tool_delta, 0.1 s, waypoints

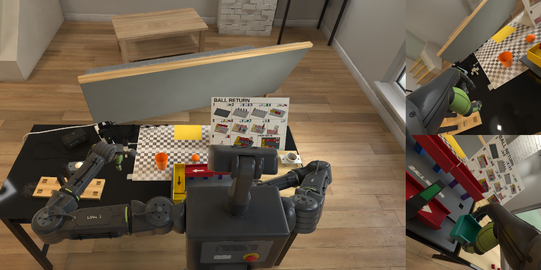R 259 1153 770, 25 97 8, -4 -7 100, 53, tips 15 8 125, 24 76 126, 6 76 125, -10 43 56, -22 41 51. L -307 1021 815, 0 100 1, 4 1 -100, 19, tips 15 -23 124, 15 -70 125, 7 -43 74, -10 -40 66, -22 -39 59. Base. Camera 1247, 3 71 70, 100 -5 0

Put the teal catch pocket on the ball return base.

R512499505502498499486t501517499i499490499m500493498r500500500l500500500 L501501500500500500499t500500499i500500501m500500500r500500500l500500500 B500500500
